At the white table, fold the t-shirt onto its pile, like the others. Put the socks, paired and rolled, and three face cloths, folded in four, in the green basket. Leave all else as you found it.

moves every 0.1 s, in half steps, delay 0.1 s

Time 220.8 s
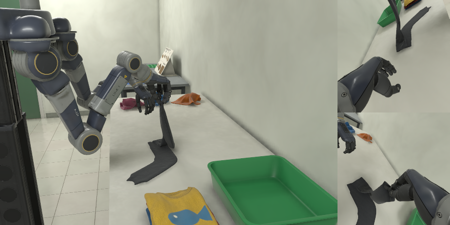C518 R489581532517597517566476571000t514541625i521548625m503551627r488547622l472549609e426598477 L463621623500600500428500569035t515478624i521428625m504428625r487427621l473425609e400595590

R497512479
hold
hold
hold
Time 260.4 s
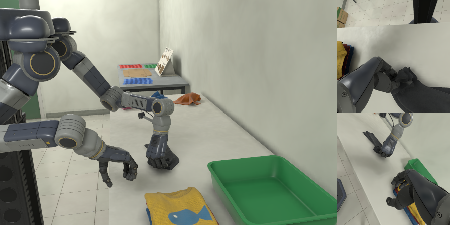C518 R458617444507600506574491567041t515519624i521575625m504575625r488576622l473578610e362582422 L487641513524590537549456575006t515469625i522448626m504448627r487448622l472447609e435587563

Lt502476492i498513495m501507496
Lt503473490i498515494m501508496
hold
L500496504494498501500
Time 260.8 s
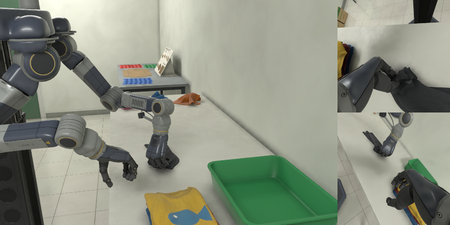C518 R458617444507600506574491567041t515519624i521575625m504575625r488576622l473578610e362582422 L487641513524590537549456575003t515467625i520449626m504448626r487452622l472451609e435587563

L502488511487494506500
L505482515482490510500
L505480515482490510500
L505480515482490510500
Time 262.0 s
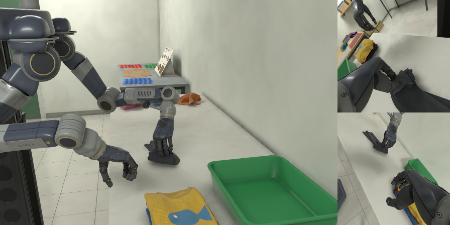C518 R458617444507600506574491567041t515519624i521575625m504575625r488576622l473578610e362582422 L489632522502600503529496596003t514466625i517449626m504448626r487452623l472452609e429590571

L499494509493492503500
hold
hold
hold
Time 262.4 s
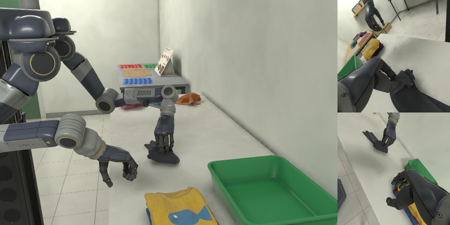C518 R458617444507600506574491567041t515519624i521575625m504575625r488576622l473578610e362582422 L489631524499600496522504598003t514466625i517449626m504448626r487452623l472452609e427591572

hold
hold
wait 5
L501500513491488499500
L506502525481476500500
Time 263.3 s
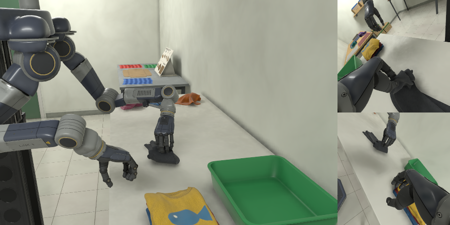C518 R458617444507600506574491567041t515519624i521575625m504575625r488576622l473578610e362582422 L489631524499600497522504597003t514466625i517449626m504448626r487452623l472452609e427591572

L505502529478474500500
L505502529478474500500t504475491
L505502529480474502500
L506504528480474502500
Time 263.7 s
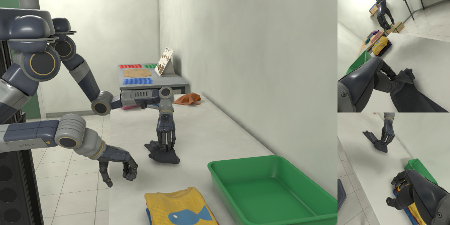C518 R458617444507600506574491567041t515519624i521575625m504575625r488576622l473578610e362582422 L490631528501599484506516598002t514466625i517449626m504448626r487452623l472452609e420595573

L502508527479474499500
L497514527479476496500
L497514527480476494500
L498516525480476494500
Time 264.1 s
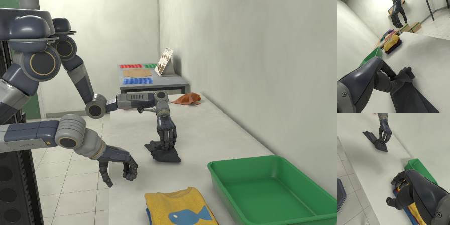C518 R458617444507600506574491567041t515519624i521575625m504575625r488576622l473578610e362582422 L491633533505595468487532594002t514466625i517449626m504448626r487451623l472452609e412598572

L497516524480476494500
L497516524482478495500
L498508515489486498500
hold
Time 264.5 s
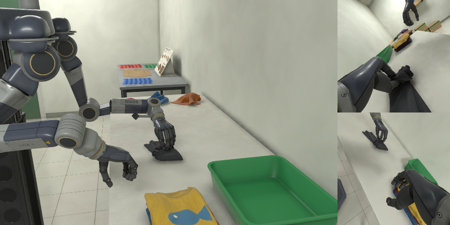C518 R458617444507600506574491567041t515519624i521575625m504575625r488576622l473578610e362582422 L492636539517588455470548582002t513466625i517449626m504448626r487451623l472452609e405601569

hold
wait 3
L498498499
L498498499498500499500
hold
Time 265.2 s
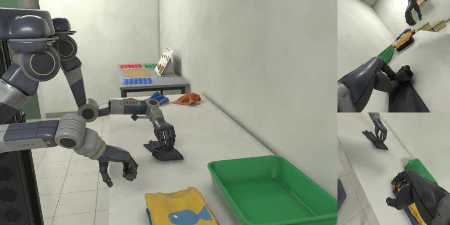C518 R458617444507600506574491567041t515519624i521575625m504575625r488576622l473578610e362582422 L492637539518587454469549581002t513466625i517449626m504448626r487451623l472452609e404601569

L498500499
hold
L497500501502500501500l500499500
L497500501505500503500t503484494i503506497m500500498r500495500l498494501
L498498503510500504500t502501499i503491501m499487500r500487500l498483502
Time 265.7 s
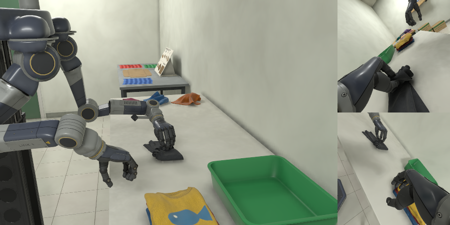C518 R458617444507600506574491567041t515519624i521575625m504575625r488576622l473578610e362582422 L492637539518587454469549581002t513466625i517449626m504448626r487451623l472451609e404601569

L498498503512500503500t501513500i503480500m500483500r500478500l500477501
L498498503513500506500t501517500i501481500m500485499l501483499
L498500503513500506500t500514500i501484499m500488500r501491499l502489498
L498500503511500505500t500505500i500494499m500494500r501494499l501494499
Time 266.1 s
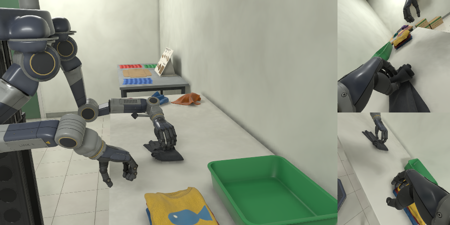C518 R458617444507600506574491567041t515519624i521575625m504575625r488576622l473578610e362582422 L491637540515591462467541585029t515476624i521432626m504432625r487431623l471430610e404601569

L496500502511500505500
L496500502514502504500
L496498507519502507500e507496512
L495498511524500511500e508496514
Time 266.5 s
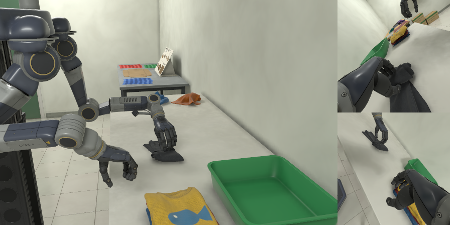C518 R458617444507600506574491567041t515519624i521575625m504575625r488576622l473578610e362582422 L491637541512594469466533588040t515481624i521426625m504426625r488426622l472424609e405601570

L494498513527498510500
L492500512525500509500
L495498508516500505500
L498498503506500502500
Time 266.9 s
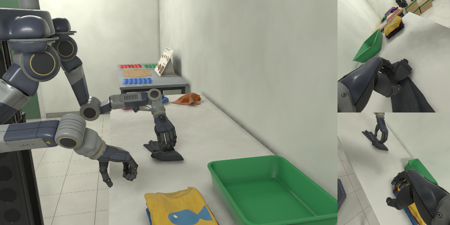C518 R458617444507600506574491567041t515519624i521575625m504575625r488576622l473578610e362582422 L490637544505599487464514592040t515481624i521426625m504426625r488425622l472424609e407600572

hold
hold
L499484497505500503500t500506500i500494500m500494500r500494500l500493500
L502470494513500506500t500510500i500490500m500490500r500490500l501491500
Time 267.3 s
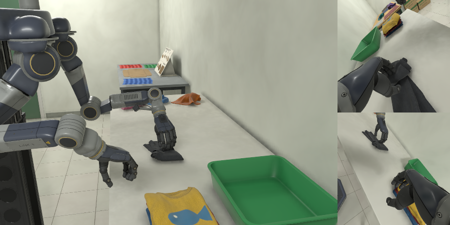C518 R458617444507600506574491567041t515519624i521575625m504575625r488576622l473578610e362582422 L490637545503600492464508593040t515481624i521426625m504426625r488425622l472424609e407600572

L500464493517500506500m500491500
L501466491517500506500l500496500
L507470478517500506500
L514476464517500506500
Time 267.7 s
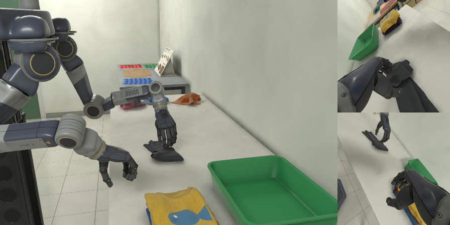C518 R458617444507600506574491567041t515519624i521575625m504575625r488576622l473578610e362582422 L490631544498600504464496593059t515490625i521416625m504416625r488416622l473414610e412598573

L515480458519500507500
L513482461517500506500
L506490475510500504500
L500496493
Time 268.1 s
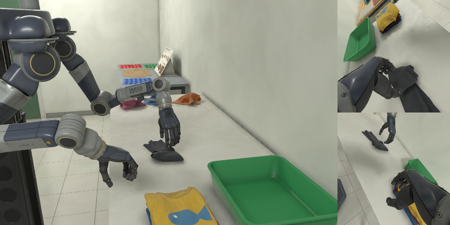C518 R458617444507600506574491567041t515519624i521575625m504575625r488576622l473578610e362582422 L493626536493598518465481592059t515491624i521416625m504416625r488416622l473413610e421594573

L497498501500500500500
hold
L498502499
L502512489508500503500
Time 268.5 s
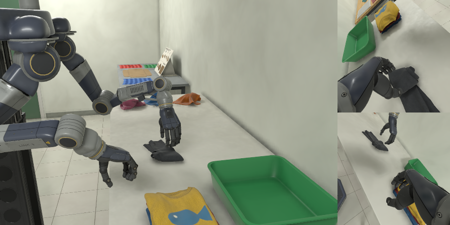C518 R458617444507600506574491567041t515519624i521575625m504575625r488576622l473578610e362582422 L493625535492598519465479591059t515491624i521416625m504416625r488416622l473413610e423594573

L504522479517498506500
L507526474521498508500
L507526474522498507500
L504526474522498507500
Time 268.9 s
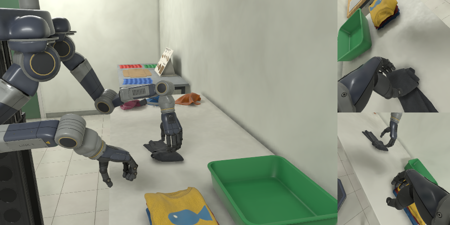C518 R458617444507600506574491567041t515519624i521575625m504575625r488576622l473578610e362582422 L494630531488595529465468588059t515491624i521416625m504416625r488416622l473413610e427592570

L503526476519496507500
L501522487511498505500
L499520497
L498518503
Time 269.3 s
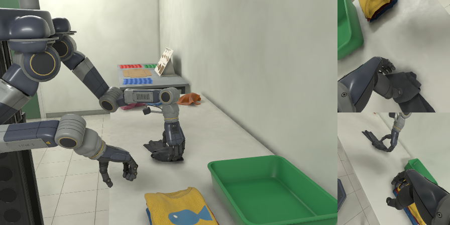C518 R458617444507600506574491567041t515519624i521575625m504575625r488576622l473578610e362582422 L495635527482589541465455582059t515491624i521416625m504416625r488416622l473413610e433588566

L495518504
hold
L499502502
hold
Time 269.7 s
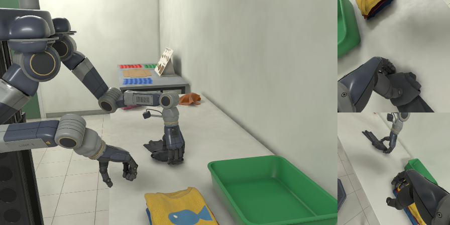C518 R458617444507600506574491567041t515519624i521575625m504575625r488576622l473578610e362582422 L495639527482589542466454582059t515491624i521416625m504416625r488416622l473413610e432589566

hold
hold
hold
L496498502
hold
L498500503
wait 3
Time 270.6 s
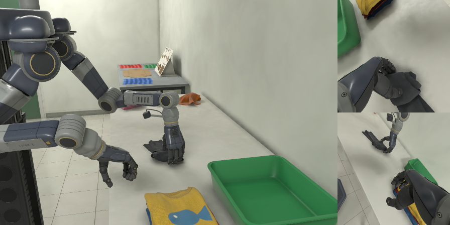C518 R458617444507600506574491567041t515519624i521575625m504575625r488576622l473578610e362582422 L495639528482589542466455582059t515491624i521416625m504416625r488416622l473413610e432589566

L496500502t500494500i500505500m500505500r500505500l500504500
L496502507
L496502507i500505500m500505500r500505500
L496502507t500496500i500505500m500505500r500505500l500503499
L496502507t500496500i500505500m500505500r500505500
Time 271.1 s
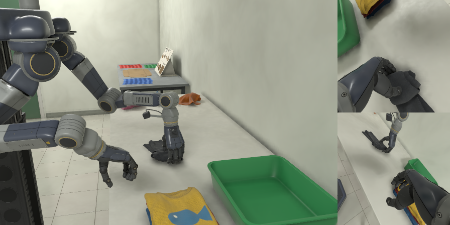C518 R458617444507600506574491567041t515519624i521575625m504575625r488576622l473578610e362582422 L495639528482589542466455582049t515485625i521421625m504421626r488420622l473417610e431590566

L494502506t500496500i500505500m500505500r500505500l500504500
L494502506t500496500i500505500m500505500r500505500l500506500
L495502508t500496500i500504500m500505500r500505500
L495502508501498498500t500496500i500504500m500505500r500505500l500505500
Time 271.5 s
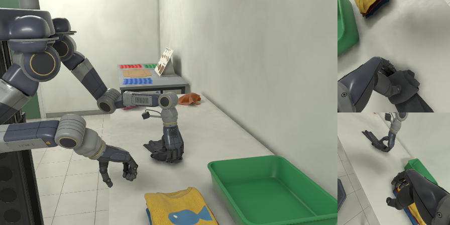C518 R458617444507600506574491567041t515519624i521575625m504575625r488576622l473578610e362582422 L494640530482589542466455582039t515481625i521427625m504427626r488426622l473423609e430590567

L496502507t500495500i500504500m500505500r500505500l500505500
L496502507t500495500i500504500m500506500r500505500l500505500
L496502507t500495500i500504500m500506500r500505500l500505500
L496504507t500495500i500504500m500506500r500505500l500505500
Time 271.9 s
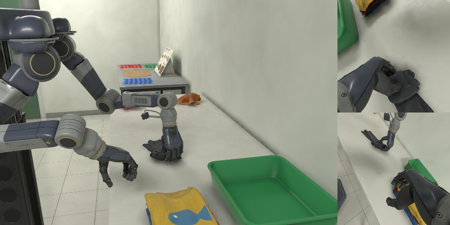C518 R458617444507600506574491567041t515519624i521575625m504575625r488576622l473578610e362582422 L494641531482589542465455582028t515476625i521432625m504433626r488433622l473429609e429591567

L496504507t500494500i500504500m500506500r500505500l500505500
Lt500494499i500504500m500506499r500506500l500505500
Lt499494499i500504500m500506499r500506500l500505500
Lt499494500i500505500m500506500r500506500l500505500
